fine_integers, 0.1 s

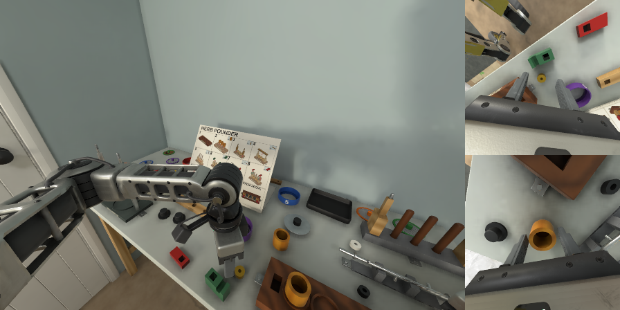R 314 -348 36, 0 0 -100, 87 49 0, 60. L 340 96 102, 0 0 -100, 87 49 0, 55. Base. Camera 129 24 476, 87 23 -44, 26 -97 0
31366,-34830,3640,-15876,-27084,-45,5955,34003,9557,10183,-15844,-27103,36,5520,0,0,0

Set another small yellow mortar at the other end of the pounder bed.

31361,-34831,2882,-15884,-27099,-52,5955,34004,9554,10183,-15843,-27103,46,5520,0,-4,2
